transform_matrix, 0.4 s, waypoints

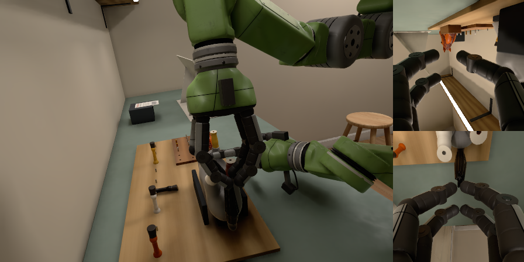R 620 -5 166, 5 23 -97, -98 18 -1, 3, tips 18 -9 145, 18 10 146, -18 10 146, -18 -7 146. L 489 -213 80, 32 -92 -21, 95 31 6, 21, tips 18 4 145, 18 -33 147, -18 -33 146, -18 109 122. Base. Camera 733 260 359, -24 -89 -38, -94 31 -12
right matrix: -0.168 -0.985 0.050 0.620 -0.958 0.175 0.227 -0.005 -0.232 -0.009 -0.973 0.166; gripper: 0.003; thumb: 0.018 -0.009 0.145; index: 0.018 0.010 0.146; middle: -0.018 0.010 0.146; ring: -0.018 -0.007 0.146
left matrix: -0.010 0.947 0.320 0.489 0.223 0.314 -0.923 -0.213 -0.975 0.062 -0.214 0.080; gripper: 0.021; thumb: 0.018 0.004 0.145; index: 0.018 -0.033 0.147; middle: -0.018 -0.033 0.146; ring: -0.018 0.109 0.122
base: 0.000 0.000 0.000

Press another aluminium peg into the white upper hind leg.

right matrix: -0.167 -0.985 0.049 0.621 -0.958 0.174 0.230 -0.005 -0.235 -0.008 -0.972 0.185; gripper: 0.025; thumb: 0.019 -0.020 0.146; index: 0.018 0.021 0.146; middle: -0.018 0.021 0.146; ring: -0.018 -0.020 0.146
left matrix: -0.092 0.948 0.304 0.487 0.203 0.316 -0.927 -0.213 -0.975 -0.023 -0.222 0.066; gripper: 0.022; thumb: 0.018 0.005 0.145; middle: -0.018 -0.033 0.147; ring: -0.018 0.107 0.124
